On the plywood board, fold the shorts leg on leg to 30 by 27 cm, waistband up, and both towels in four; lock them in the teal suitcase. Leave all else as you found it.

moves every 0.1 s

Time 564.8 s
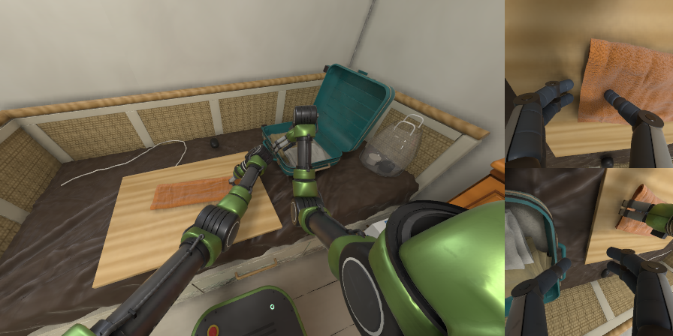C546 R535632407451586514423465447052t500465645i512534647m488534647e549633323 L487670382488599512402490481044t500531645i512470647m488470646e478611299 E482546

L499501499
hold
hold
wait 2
Lt500495500i500505500m500505500
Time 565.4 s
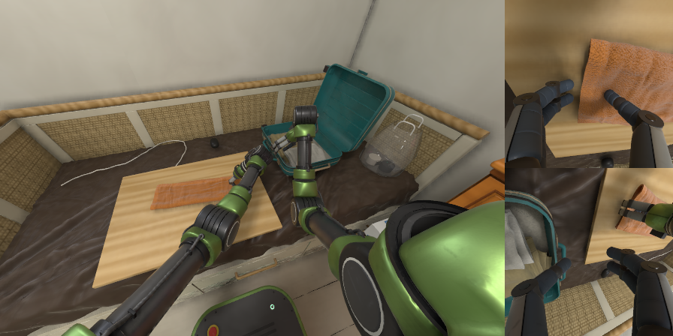C546 R535632407451586514423465447052t500465645i512534647m488534647e549633323 L487670382488599512402490481044t500531645i512470646m488470646e477610299 E482546

hold
hold
Lt500495500i500504500m500504500
Lt500495500i500504500m500504500
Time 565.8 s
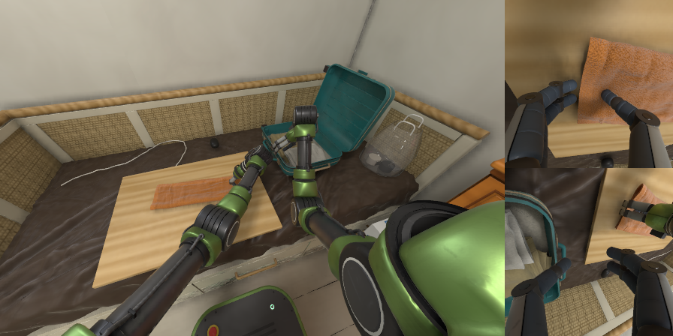C546 R535632407451586514423465447052t500465645i512534647m488534647e549633323 L487670382488599512402490481034t500526645i512475646m488475646e477610299 E482546

Li500504500m500504500
Lt500495500i500504500m500504500
Lt500495500i500504500m500504500
Lt500495500i500504500m500504500
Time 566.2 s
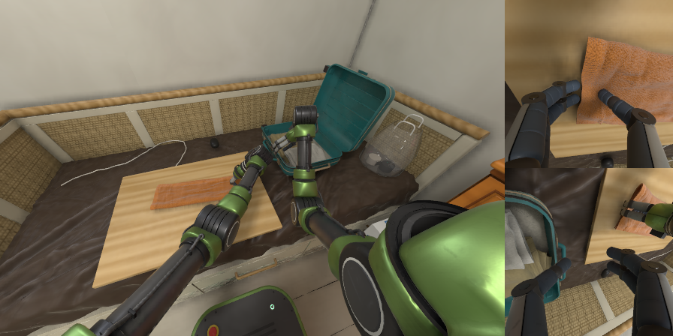C546 R535632407451586514423465447052t500465645i512534647m488534647e549633323 L487670382487599512402490481025t500521646i512479646m488480646e478610299 E482546

Lt500495500i500504500m500504500
Lt500494500i500504500m500504500
Lt500494500i500505500m500504500
Lt500494499i500505500m500505500
